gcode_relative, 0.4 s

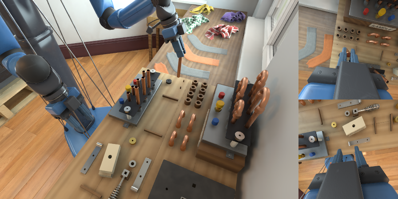R 387 -281 148, 38 0 -93, 0 -100 0, 40. L 590 133 218, 43 0 -90, 0 -100 0, 14. Base. Camera 736 -473 628, -30 59 -75, 91 42 -3

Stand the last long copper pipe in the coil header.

T2 G91 G1 X-75.2 Y-39.7 Z6.1 A0.0 B0.0 C0.0 S0.0
